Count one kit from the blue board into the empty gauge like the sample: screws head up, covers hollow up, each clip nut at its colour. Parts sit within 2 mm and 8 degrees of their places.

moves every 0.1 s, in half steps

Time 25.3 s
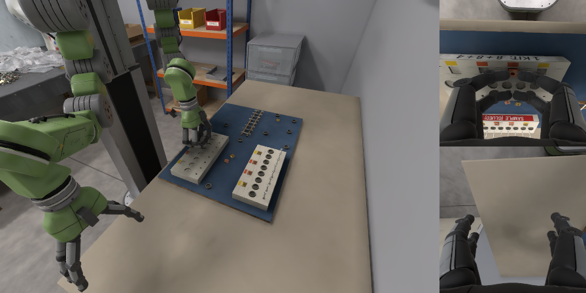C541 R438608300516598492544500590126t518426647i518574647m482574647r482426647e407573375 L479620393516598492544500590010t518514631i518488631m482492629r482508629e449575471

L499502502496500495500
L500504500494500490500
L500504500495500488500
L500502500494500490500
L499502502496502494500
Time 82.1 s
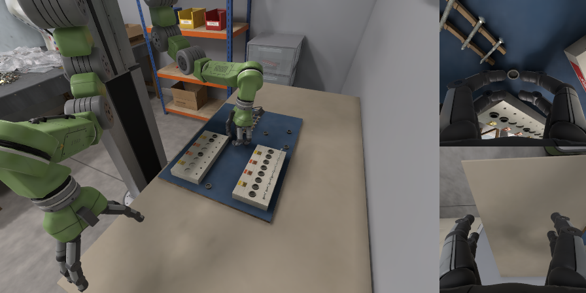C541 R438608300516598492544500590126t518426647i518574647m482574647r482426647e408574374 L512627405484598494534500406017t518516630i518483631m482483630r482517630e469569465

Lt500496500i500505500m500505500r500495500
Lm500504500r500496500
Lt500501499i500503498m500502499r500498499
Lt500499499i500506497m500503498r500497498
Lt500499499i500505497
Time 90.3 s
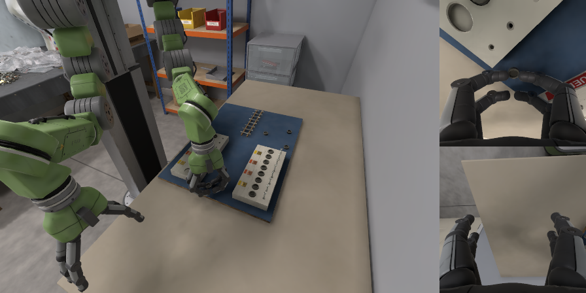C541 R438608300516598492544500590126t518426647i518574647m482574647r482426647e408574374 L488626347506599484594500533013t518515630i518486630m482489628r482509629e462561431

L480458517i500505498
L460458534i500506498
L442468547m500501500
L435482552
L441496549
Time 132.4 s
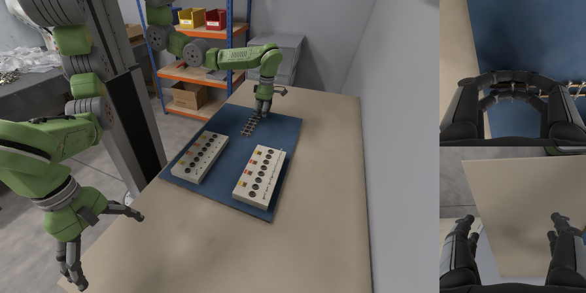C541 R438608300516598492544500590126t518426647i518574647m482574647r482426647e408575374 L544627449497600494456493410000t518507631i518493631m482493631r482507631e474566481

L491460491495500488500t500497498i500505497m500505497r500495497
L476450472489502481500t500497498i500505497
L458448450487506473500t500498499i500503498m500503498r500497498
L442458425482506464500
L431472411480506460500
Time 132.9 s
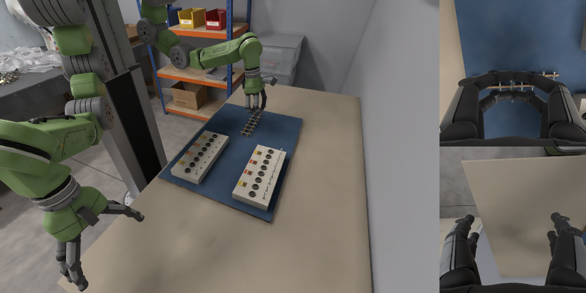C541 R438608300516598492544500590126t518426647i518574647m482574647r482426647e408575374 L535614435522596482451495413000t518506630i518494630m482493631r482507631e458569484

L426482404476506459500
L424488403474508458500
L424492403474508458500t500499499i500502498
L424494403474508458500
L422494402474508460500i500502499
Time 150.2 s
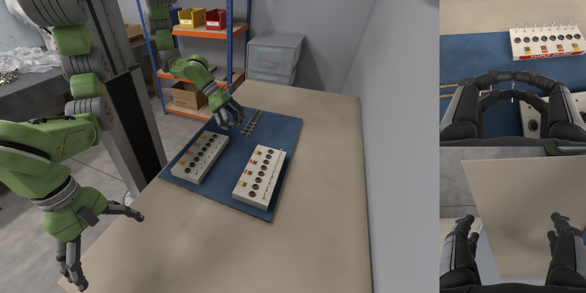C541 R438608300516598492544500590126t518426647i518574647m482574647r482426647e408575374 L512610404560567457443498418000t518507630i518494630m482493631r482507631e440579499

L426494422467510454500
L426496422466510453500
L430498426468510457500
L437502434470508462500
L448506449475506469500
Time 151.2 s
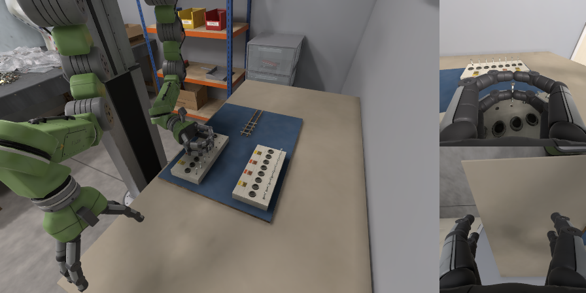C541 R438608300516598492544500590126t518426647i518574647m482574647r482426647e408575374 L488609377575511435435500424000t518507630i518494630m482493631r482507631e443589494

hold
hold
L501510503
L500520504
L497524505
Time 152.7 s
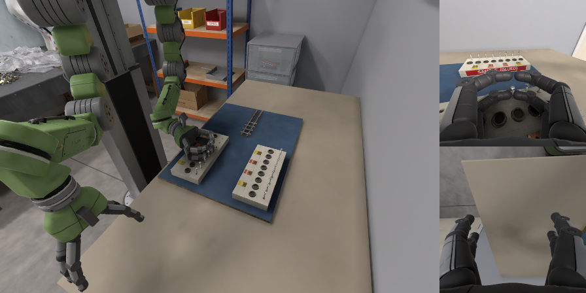C541 R438608300516598492544500590126t518426647i518574647m482574647r482426647e408575374 L488615378575511435435500424004t518510630i518491630m482491630r482510630e443590493

hold
L498496504m500498500
L489484512
L485470521499500502500
L502462530508498511500
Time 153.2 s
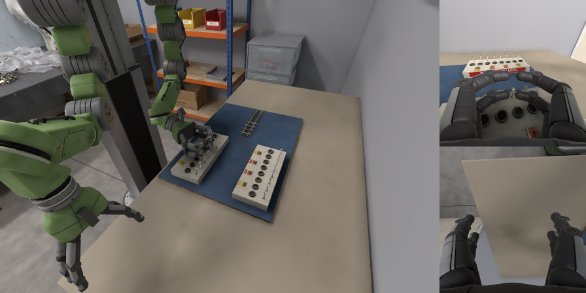C541 R438608300516598492544500590126t518426647i518574647m482574647r482426647e408575374 L486611380575513435435500424008t518512631i518488631m482488631r482512631e443590496

L532466543518496523500
L555482555526494533500
L568498564532492543500
L571506568534492547500
L571508568534492549500
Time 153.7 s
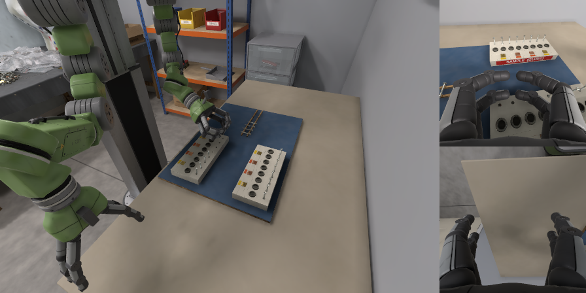C541 R438608300516598492544500590126t518426647i518574647m482574647r482426647e408575374 L502610397567554449440498420008t518512631i518488631m482488631r482512631e441582503

L570512569534492549500
L570514569533492550500
L570514569531492549500
L572514570531492549500
L574516571530492551500
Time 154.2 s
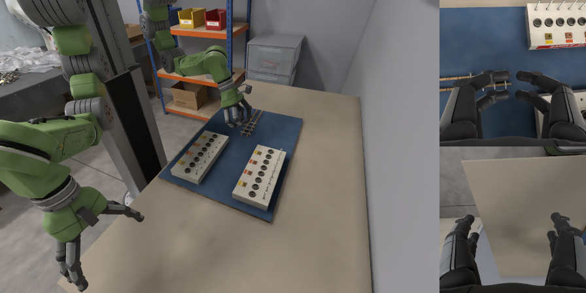C541 R438608300516598492544500590126t518426647i518574647m482574647r482426647e408575374 L521615416535590473448495415008t518512631i518488631m482488631r482512631e445576490

L572518570528492550500
L563518566526492547500
L553520559522494540500
L538524544516496531500
L523526530511496522500
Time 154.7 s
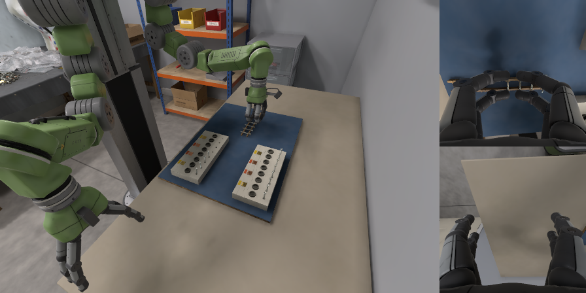C541 R438608300516598492544500590126t518426647i518574647m482574647r482426647e408575374 L534621431499600492455492411008t518512631i518488631m482488631r482512631e468567477

L510516516
L502504505
hold
hold
L498510499
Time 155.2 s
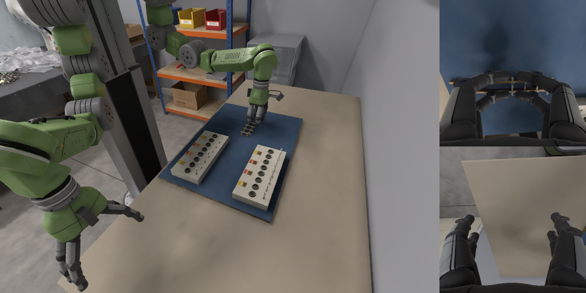C541 R438608300516598492544500590126t518426647i518574647m482574647r482426647e408575374 L535623432497600494456493411008t518512631i518488631m482488631r482512631e471566476

L498520499500498500500
L500520500
L499514502
L499506502
hold
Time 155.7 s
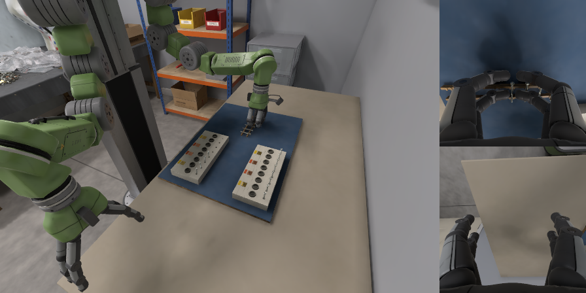C541 R438608300516598492544500590126t518426647i518574647m482574647r482426647e408575374 L535627431497600494456493410008t518512631i518488631m482488631r482512631e471568476

hold
Lt500496500i500503500m500503500r500497500
Lt500494500i500505500m500505500r500495500
Lr500495500
Lt500495500i500505500m500505500r500495500
L499496502t500500499i500501499m500501499r500499499
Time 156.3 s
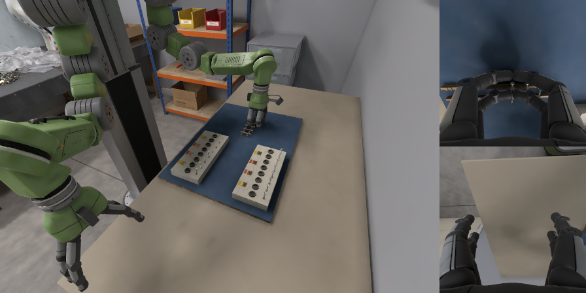C541 R438608300516598492544500590126t518426647i518574647m482574647r482426647e408575374 L535627431497600494456493410000t518506631i518492631m482492631r482507631e471568476

L497482501498502495500t500498498i500504498m500504498r500496498
L493466496495502488500t500499498m500503498r500497498
L480454486489504477500t500498499i500504498m500504498r500496498
L470452471483506467500t500499499i500503498m500503498r500497498
L455456457479506458500
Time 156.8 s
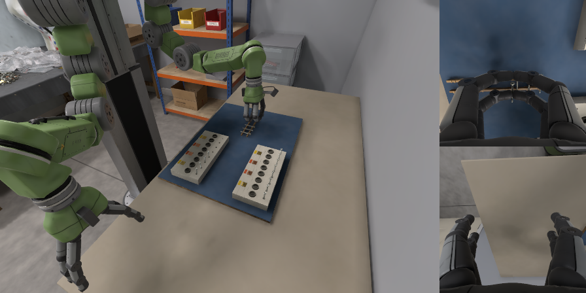C541 R438608300516598492544500590126t518426647i518574647m482574647r482426647e408575374 L532618428513598486452494412000t518506630i518494630m482493630r482507631e461570480

L443466444476506454500i500502499
L437474439474508453500
L436482436473508452500
L436488436469508451500
L433492437469508451500
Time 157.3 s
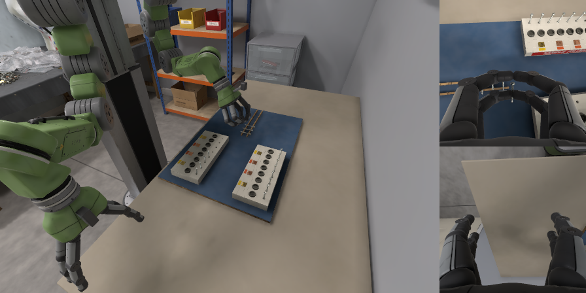C541 R438608300516598492544500590126t518426647i518574647m482574647r482426647e408575374 L517611410551578464445497417000t518507630i518494630m482493630r482507631e441578495

L433492437468508452500
L433494437467510454500
L433494439466510453500
L434496440467510454500
L439500444469510459500
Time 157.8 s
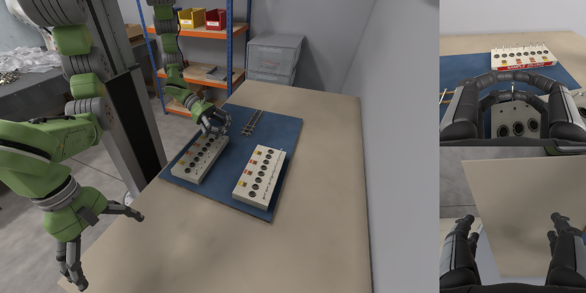C541 R438608300516598492544500590126t518426647i518574647m482574647r482426647e408575374 L501608393573536443438499421000t518507630i518494630m482493630r482507630e441585505

L449504451473508466500
L460510464480506474500
L472512477486504484500
L485508490491502491500
hold
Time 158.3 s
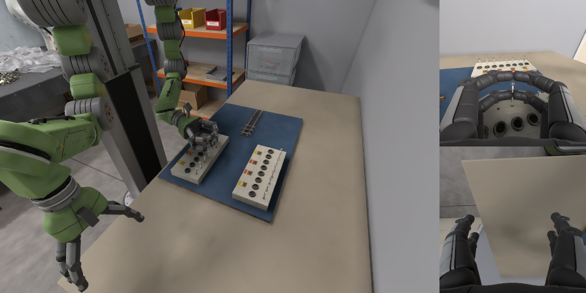C541 R438608300516598492544500590126t518426647i518574647m482574647r482426647e408575374 L491609383576510435435500424000t518507630i518494630m482493630r482507630e443589500

L499500502
hold
L499500502
L501508503
L500518504
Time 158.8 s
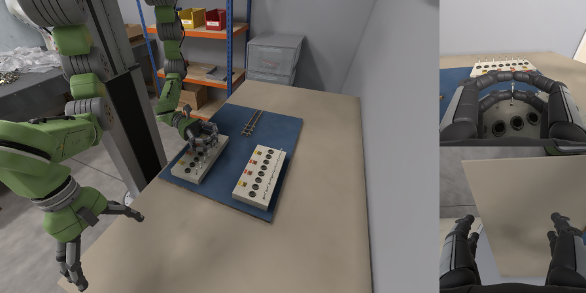C541 R438608300516598492544500590126t518426647i518574647m482574647r482426647e408575374 L491611383575510435435500424000t518507630i518494630m482493630r482507630e443590500

L497522505
L495522504
L495514504
L498504504
hold
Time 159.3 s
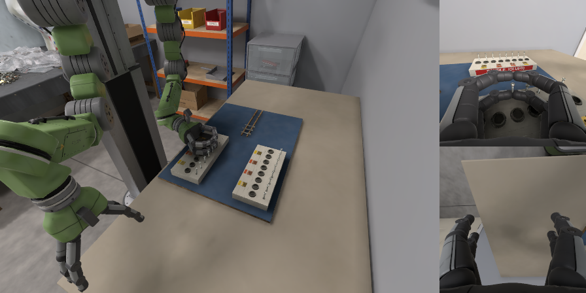C541 R438608300516598492544500590126t518426647i518574647m482574647r482426647e408575374 L491615384575510435435500424000t518507630i518494630m482492630r482507630e443590500

hold
hold
Lt500500499i500500499m500501499r500499499
Lt500503500i500497500m500498500r500502500
Lt500505500i500495500m500496500r500505500
Li500495501
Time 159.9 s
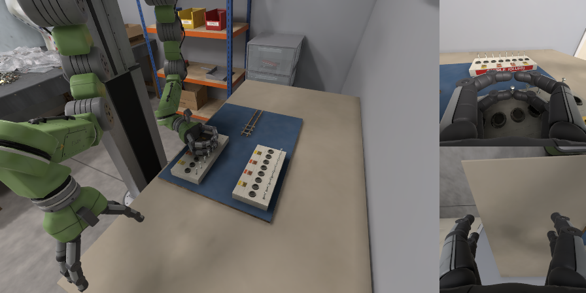C541 R438608300516598492544500590126t518426647i518574647m482574647r482426647e408575374 L491615384575510435435500424002t518509630i518491630m482491630r482508630e443590500

Lt500503501
L497496505
L489484512m500499500
L485470521502500501500
L502464528510498512500
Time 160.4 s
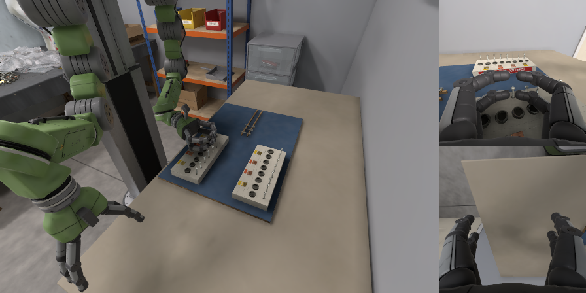C541 R438608300516598492544500590126t518426647i518574647m482574647r482426647e408575374 L489612386575511435435500424008t518512631i518488631m482488630r482512630e443589502

L527468534518496523500
L548480542526494533500
L560496549532492543500
L564506551534492549500
L563510552534492549500
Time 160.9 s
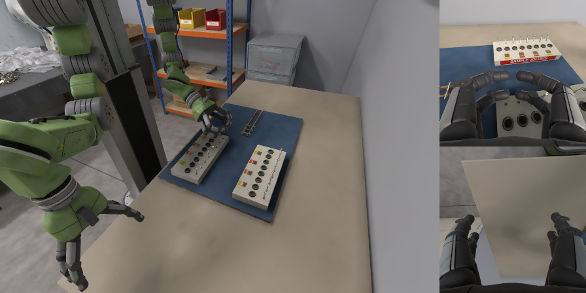C541 R438608300516598492544500590126t518426647i518574647m482574647r482426647e408575374 L504610399567554449440498420008t518512631i518488631m482488630r482512630e440583505

L563512552534492549500
L561512552531492549500
L563514552530492551500
L564516555530492551500
L564516555530492551500
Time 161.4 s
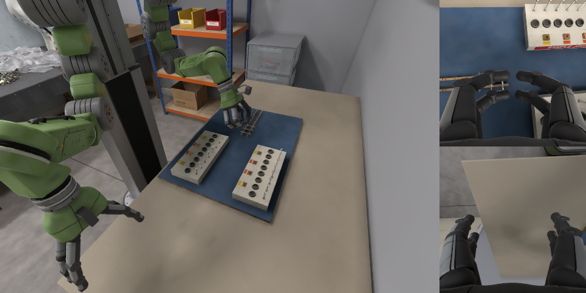C541 R438608300516598492544500590126t518426647i518574647m482574647r482426647e408575374 L520615414535590473448494415008t518512631i518488631m482488630r482512630e446577489

L560518553530492551500
L553518550526494547500
L544520545521494542500
L532524534516494531500
L519524523511496519500
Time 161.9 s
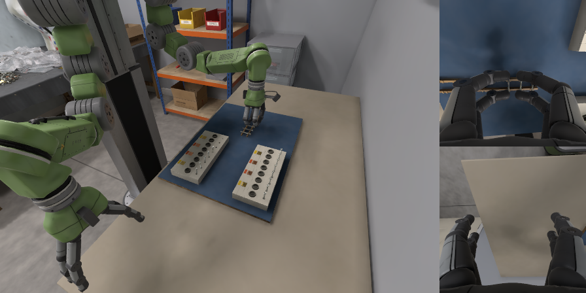C541 R438608300516598492544500590126t518426647i518574647m482574647r482426647e408575374 L532621425500600492455493411008t518512631i518488631m482488630r482512630e468567475

L507518513506498510500
L502506505
L498500504500500500500
hold
L499500502
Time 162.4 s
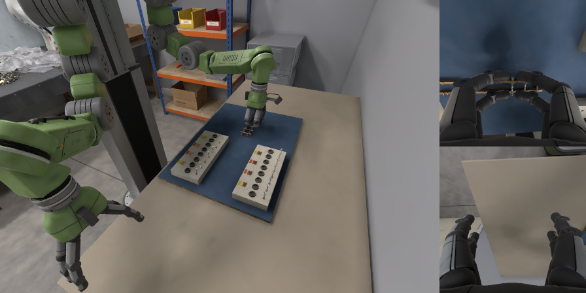C541 R438608300516598492544500590126t518426647i518574647m482574647r482426647e408575374 L532623426497600494456493410008t518512631i518488631m482488630r482512630e471567474

L500508500
L500516500
L500518500
L499516502
hold
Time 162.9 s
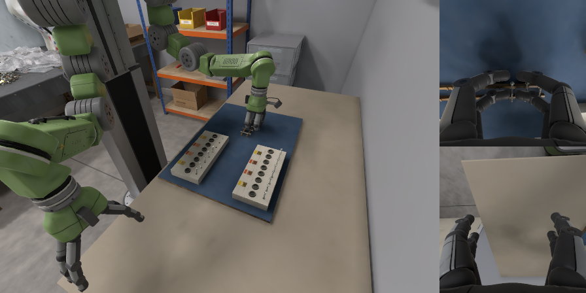C541 R438608300516598492544500590126t518426647i518574647m482574647r482426647e408575374 L532627426497600494456493410008t518512631i518488631m482488630r482512630e471568473

hold
hold
Lt500494500i500505500m500505500r500495500
hold
Li500505500m500505500r500495500
Lt500496500i500505500m500505500r500495500
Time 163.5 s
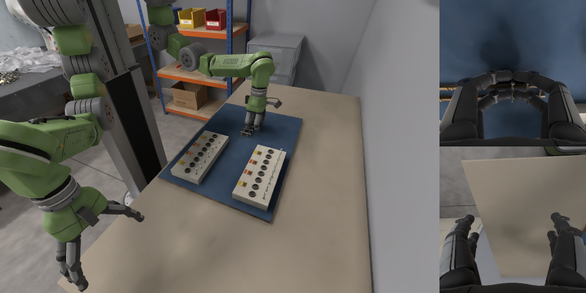C541 R438608300516598492544500590126t518426647i518574647m482574647r482426647e408575374 L532627426497600494456493410000t518507631i518492631m482492631r482508631e471568473

L499490502499500497500t500499498i500503498m500503498r500497498
L497476501496502491500t500497498i500506497m500505497r500495497
L489462495491504482500t500499498i500503497m500503497r500497497
L479456485487504473500m500503498r500497498
L468456475482504464500
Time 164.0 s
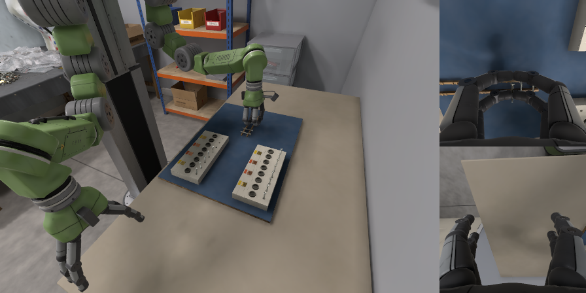C541 R438608300516598492544500590126t518426647i518574647m482574647r482426647e408575374 L531621424506599489454493412000t518506630i518494630m482493631r482507631e463570477

L457462465478506455500i500502499
L448470458475508451500
L443476453473508452500
L443482453471508451500
L443488453471508451500
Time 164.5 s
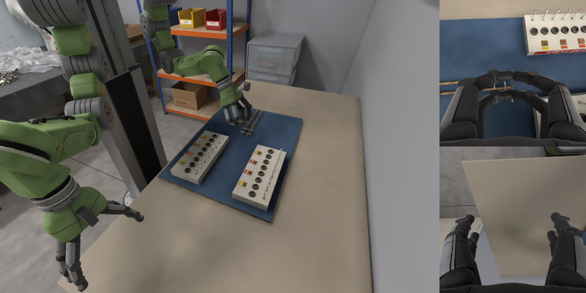C541 R438608300516598492544500590126t518426647i518574647m482574647r482426647e408575374 L519612411548581466446497416000t518506630i518494630m482493631r482507631e443578493

L443490453468508452500
L440492454468508452500
L440496454467508454500
L440496454466510453500
L444498456466510456500
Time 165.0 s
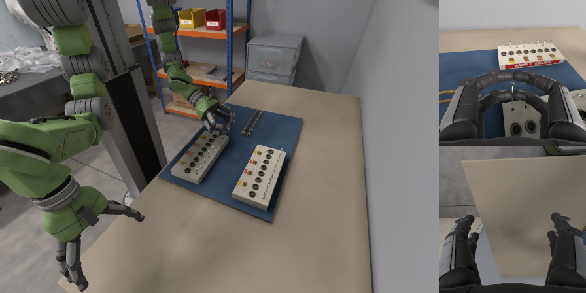C541 R438608300516598492544500590126t518426647i518574647m482574647r482426647e408575374 L504608398572541444439499421000t518506630i518494630m482493631r482507631e439584508

L449504463470508462500
L457508469477508470500
L467512476484506478500
L480510486488504487500
L491506495
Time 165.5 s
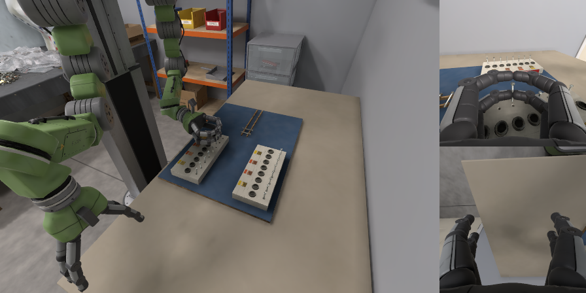C541 R438608300516598492544500590126t518426647i518574647m482574647r482426647e408575374 L494609390575511435435500424000t518506630i518494630m482493631r482507631e442589507

L497502501499500497500
hold
L501498503500500500500
L501504503
L501512503
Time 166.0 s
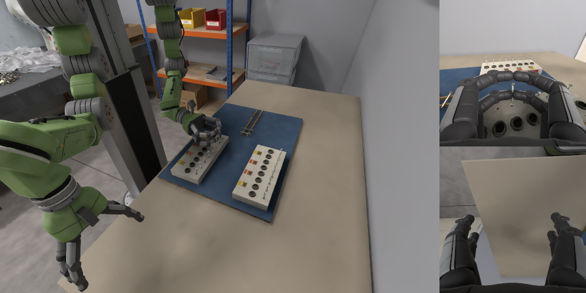C541 R438608300516598492544500590126t518426647i518574647m482574647r482426647e408575374 L494610390575510435435500424000t518506630i518494630m482493631r482507631e442589506

L501520503
L497524505
L497520505
L498508504
L498502504
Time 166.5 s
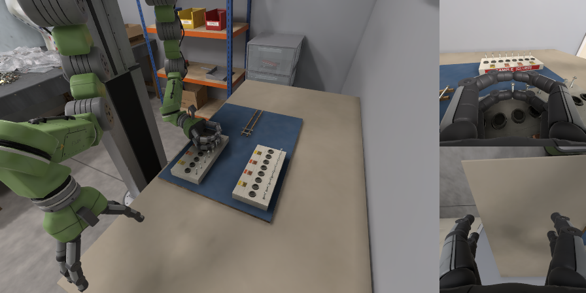C541 R438608300516598492544500590126t518426647i518574647m482574647r482426647e408575374 L494615390575510435435500424000t518506630i518494630m482493631r482507631e442590506

hold
hold
hold
hold
Lt500499499
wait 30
Lt500500499i500501499m500501499r500499499
Lt500503500i500497500m500498499r500502499
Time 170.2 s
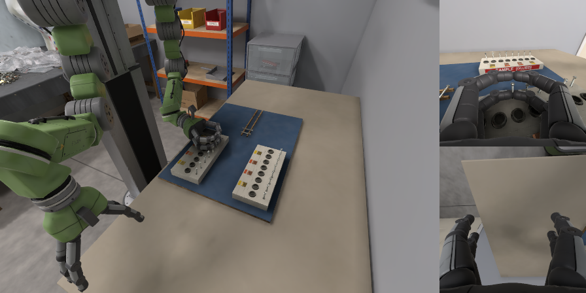C541 R438608300516598492544500590126t518426647i518574647m482574647r482426647e408575374 L494615390575510435435500424000t518507630i518494630m482493630r482507631e442590506

Lt500505501i500495501m500496500r500504500
Li500495501m500495501r500505501
Lm500496501r500504501
L498496504t500501500i500498500
L490484511
